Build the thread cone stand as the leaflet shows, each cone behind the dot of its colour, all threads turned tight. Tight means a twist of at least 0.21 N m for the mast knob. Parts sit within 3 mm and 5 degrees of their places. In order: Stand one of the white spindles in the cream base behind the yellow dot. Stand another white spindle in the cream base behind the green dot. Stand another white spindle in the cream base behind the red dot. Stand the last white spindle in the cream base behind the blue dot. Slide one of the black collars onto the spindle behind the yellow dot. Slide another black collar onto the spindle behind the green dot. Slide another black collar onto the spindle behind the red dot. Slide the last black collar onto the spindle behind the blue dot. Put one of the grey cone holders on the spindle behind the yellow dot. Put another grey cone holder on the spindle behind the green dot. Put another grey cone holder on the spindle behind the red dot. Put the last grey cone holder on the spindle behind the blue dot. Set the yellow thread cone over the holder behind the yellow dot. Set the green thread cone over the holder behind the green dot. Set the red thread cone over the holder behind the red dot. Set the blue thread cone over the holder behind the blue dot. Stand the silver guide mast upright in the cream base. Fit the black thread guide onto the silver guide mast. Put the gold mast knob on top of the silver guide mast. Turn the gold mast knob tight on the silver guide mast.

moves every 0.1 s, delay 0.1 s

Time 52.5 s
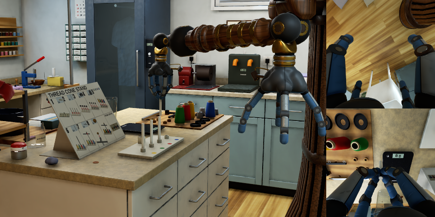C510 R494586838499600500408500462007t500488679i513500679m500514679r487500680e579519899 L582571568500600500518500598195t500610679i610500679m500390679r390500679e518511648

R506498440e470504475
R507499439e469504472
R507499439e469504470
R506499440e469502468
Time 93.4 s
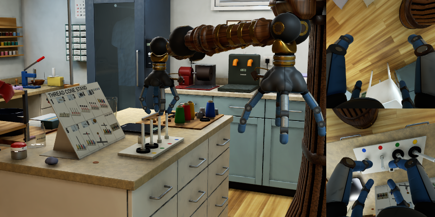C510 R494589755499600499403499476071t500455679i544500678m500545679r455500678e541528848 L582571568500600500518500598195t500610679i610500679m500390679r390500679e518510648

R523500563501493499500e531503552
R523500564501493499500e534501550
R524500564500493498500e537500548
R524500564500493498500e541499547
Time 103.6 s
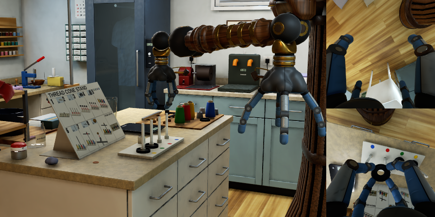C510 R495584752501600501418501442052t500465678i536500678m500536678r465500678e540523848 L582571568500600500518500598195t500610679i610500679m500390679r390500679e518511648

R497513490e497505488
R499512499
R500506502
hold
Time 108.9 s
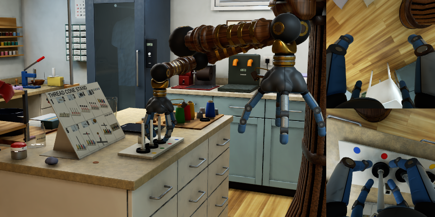C510 R493616749499600500418500443072t500454679i546500679m500545679r455500679e542539841 L582571568500600500518500598195t500610679i610500679m500390679r390500679e518511648

R509452516500502499500e499479516
R515456528500503499500t500501500e505484526
R519463540500504500500e512487536
R524476550500505499500e521494545
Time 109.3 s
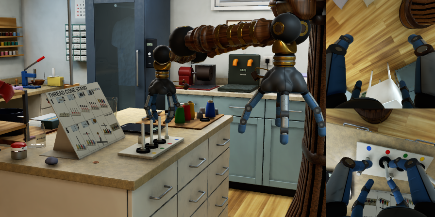C510 R497596756499600500416499445072t500454679i545500679m500546679r455500679e543530850 L582571568500600500518500598195t500610679i610500679m500390679r390500679e518511648

R527486557500506499500e528500548
R529494560500507499500e534504549
R530498561501507499500e538505548
R530500561501507498500e542504547
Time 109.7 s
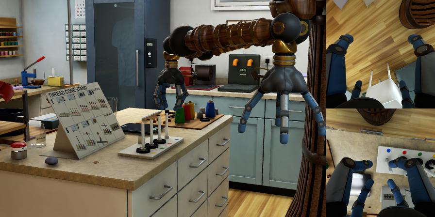C510 R507589779498600499412498453071t500455679i545500679m500546679r455500679e555529873 L582571568500600500518500598195t500610679i610500679m500390679r390500679e518510648

R530501560500507498500e545503544
R529500560500507499500e550504542
R529500561501507499500e552503538
R530500561501507499500e554499535
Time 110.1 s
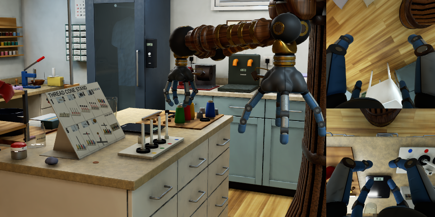C510 R519589806499600499407498462071t500455679i545500679m500546679r455500679e576531894 L582571568500600500518500598195t500610679i610500679m500390679r390500679e518511648

R530500560500507499500e557500531
R530500560500507499500e559499527
R530500561500507499500e560496523
R529500561501506499500e560496519
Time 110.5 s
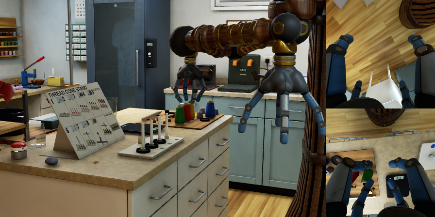C510 R532589832499600500404499472071t500455679i545500679m500546679r455500679e603531909 L582571568500600500518500598195t500610679i610500679m500390679r390500679e518511648

R529500560501506499500e560496515
R529499559500507499500e559494511
R528499559500507499500e556494507
R526499555501506499500e548495503
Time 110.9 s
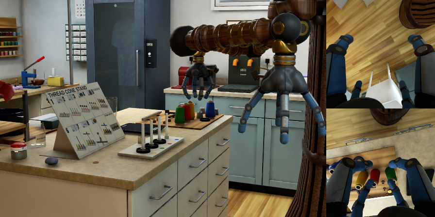C510 R544589859499600499402499482071t500455679i545500679m500546679r455500679e631529916 L582571569500600500518500598195t500610679i610500679m500390679r390500679e518511648

R524501547501506500500e541496500
R518506535501505500500e530498499
R512512524
R506513512
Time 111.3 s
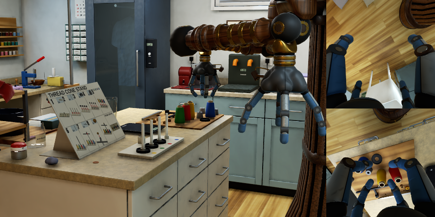C510 R554590880499600499400499490071t500455679i545500679m500546679r455500679e651528917 L582571569500600500518500598195t500610679i610500679m500390679r390500679e518511648

R503512504
R501507500500501500500
R501501500
hold
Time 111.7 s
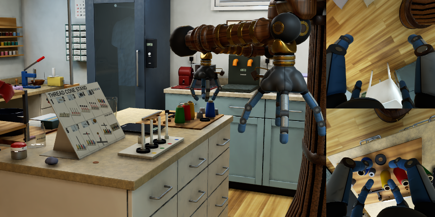C510 R555595883500600499400500491071t500455679i545500679m500546679r455500679e654530916 L582571569500600500518500598195t500610679i610500679m500390679r390500679e518511648

R501499500501500500500
hold
hold
hold
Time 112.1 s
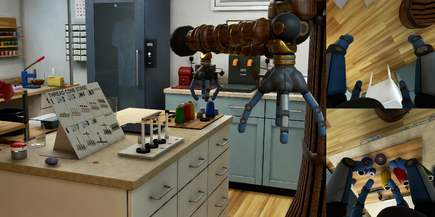C510 R555595883500600500400500492071t500455679i545500679m500546679r455500679e654530916 L582571569500600500518500598195t500610679i610500679m500390679r390500679e518511648

hold
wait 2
R501500499500496500500t500498500i502500500m500502500r498500500
R501501498500491500500
R501501497500486500500t500498500
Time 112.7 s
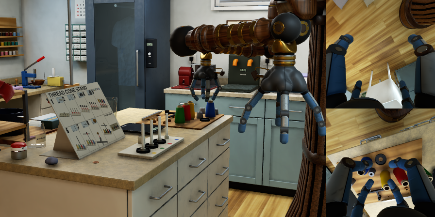C510 R555595883500600500401500487073t500454679i546500679m500546679r454500679e654530916 L582571569500600500518500598195t500610679i610500679m500390679r390500679e518511648

R501501496500484500500r499500500
R501502495500484500500
R501503496500485500500
R501509497500489500500
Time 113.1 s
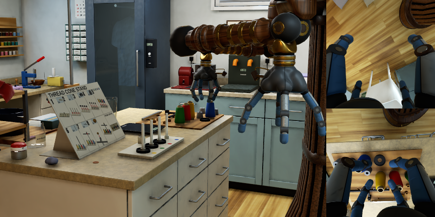C510 R555596881500600500407500464075t500453679i547500679m500547679r453500679e653529917 L582571569500600500518500598195t500610679i610500679m500390679r390500679e518511648

R501516499500494500500
R501524499e498510497
R501530500e499513496
R501533500e499516495
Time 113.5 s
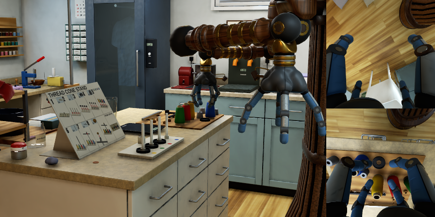C510 R555605881500600500410500457075t500453679i547500679m500547679r453500679e653531916 L582571569500600500518500598195t500610679i610500679m500390679r390500679e518511648

R501533500e500516495
R501531500
R501527500
R501519499
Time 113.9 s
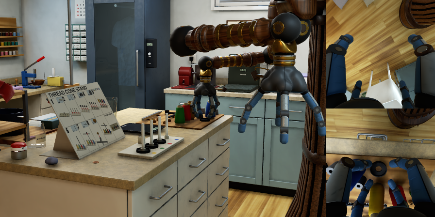C510 R555619881500600500410500457075t500453679i547500679m500547679r453500679e653538914 L582571569500600500518500598195t500610679i610500679m500390679r390500679e518511648

R501511500
R501505499
R502502500500500500500
Rm501500500
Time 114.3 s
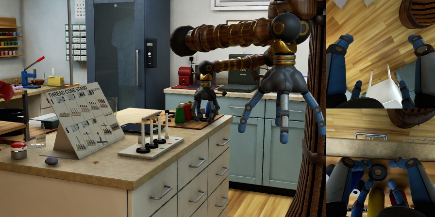C510 R555624881500600500410500457075t500453679i546500679m499547679r453500679e654541912 L582571568500600500518500598195t500610679i610500679m500390679r390500679e518511648

Rt500503500i498500500m501497500r502500500
Rt500505500i495500500m501495500r504500500
R501501500
Rt500505500i495500500m500495500r504500500
Rt500505500i495500500m500495500r504500500
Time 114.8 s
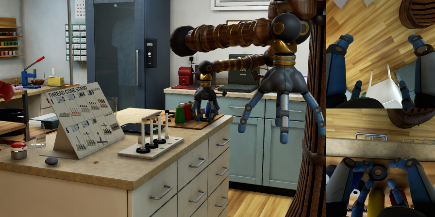C510 R555624881500600500410500457068t500457679i543500679m500544679r456500679e654541912 L582571568500600500518500598195t500610679i610500679m500390679r390500679e518511648

Rt500505500i495500500m500495500r504500500
Rt500505500i495500500m500495500r504500500
Rt500505500i495500500m500495500r504500500
Rt500505500i495500500m500495500r504500500
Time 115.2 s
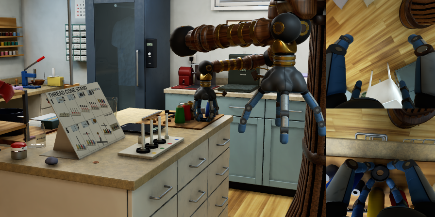C510 R555624881500600500410500457057t500463679i538500679m500539679r460500679e654541912 L582571568500600500518500598195t500610679i610500679m500390679r390500679e518511648

Rt500500499i495500500m501500500r501500500
Rt500503498i496500498m500495498r504500498
Rt500508497i490500496m500489496r511500496
Rt500513495i484500493m500483493r517500493
Ri483500493m500482493r518500493
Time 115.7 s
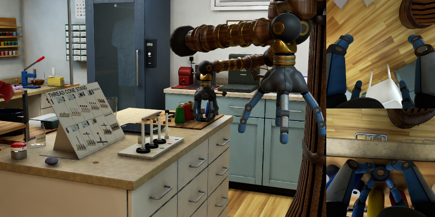C510 R555624881500600500410500457053t500465678i534500679m500537678r462500678e653541912 L582571569500600500518500598195t500610679i610500679m500390679r390500679e518511648

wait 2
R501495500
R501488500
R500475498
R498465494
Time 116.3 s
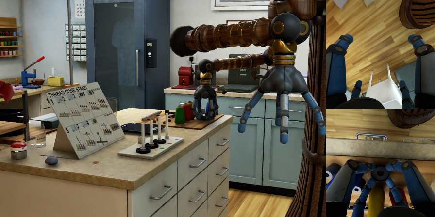C510 R555620881500600500410500457052t500466678i534500678m500537678r463500678e653540913 L582571569500600500518500598195t500610679i610500679m500390679r390500679e518511648

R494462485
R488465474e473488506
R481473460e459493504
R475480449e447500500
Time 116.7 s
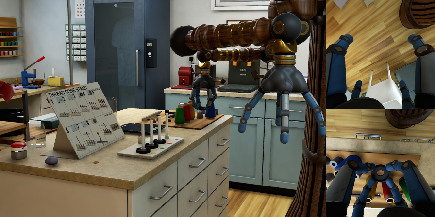C510 R551604872500600500410500457052t500466678i534500678m500537678r463500678e648534915 L582570569500600500518500598195t500610679i610500679m500390679r390500679e518511648

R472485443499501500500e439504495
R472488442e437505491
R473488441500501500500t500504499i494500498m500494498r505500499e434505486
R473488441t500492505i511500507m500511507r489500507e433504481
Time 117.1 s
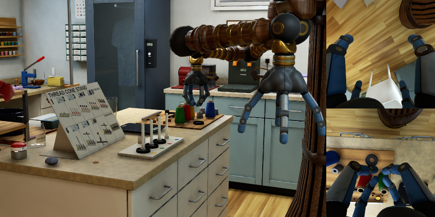C510 R538598847500600500409500458024t500477674i518500672m500520672r479500672e623535913 L582571569500600500518500598195t500610679i610500679m500390679r390500679e517511648

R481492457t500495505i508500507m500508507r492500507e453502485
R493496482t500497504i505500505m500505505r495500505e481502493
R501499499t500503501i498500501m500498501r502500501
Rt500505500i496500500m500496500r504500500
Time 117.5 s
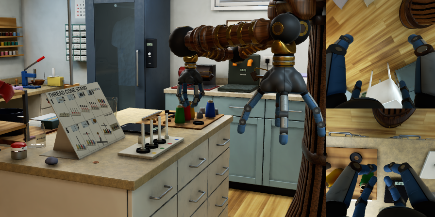C510 R532595832501600501409501459035t500473679i525500679m500527679r472500679e603536907 L582571568500600500518500598195t500610679i610500679m500390679r390500679e518511648

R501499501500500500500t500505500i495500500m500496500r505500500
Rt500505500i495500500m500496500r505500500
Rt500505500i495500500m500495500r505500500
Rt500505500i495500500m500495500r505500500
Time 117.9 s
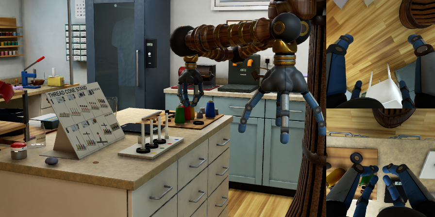C510 R532595832501600501409501459025t500479679i520500679m500523679r477500679e603536907 L582571568500600500518500598195t500610679i610500679m500390679r390500679e518511648

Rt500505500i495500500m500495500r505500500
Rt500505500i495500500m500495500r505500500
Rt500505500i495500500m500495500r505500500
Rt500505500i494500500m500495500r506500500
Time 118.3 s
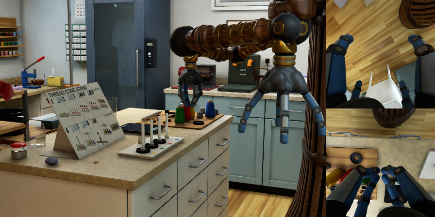C510 R532595832501600501409501458013t500485679i515500679m500517679r483500679e603536907 L582571568500600500518500598195t500610679i610500679m500390679r390500679e518511648

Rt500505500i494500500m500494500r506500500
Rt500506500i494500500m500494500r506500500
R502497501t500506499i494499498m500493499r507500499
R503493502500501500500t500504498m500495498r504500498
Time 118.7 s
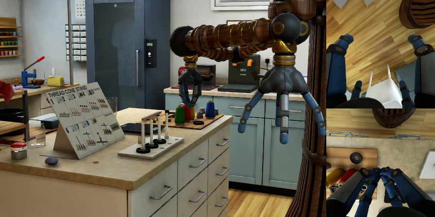C510 R532595832501600501409501458005t500489681i511501681m500513681r487500681e603536907 L582571568500600500518500598195t500610679i610500679m500390679r390500679e518511648

R505491508500505500500t500507496i490499495m500491495r509500495e504490505
R508492516500510500500e512480511
R512493524500514500500t500503498i494499496m500495497r505500497e521481513
R514494527499516501500t500486501i511500500m500511500r489500500e528491511
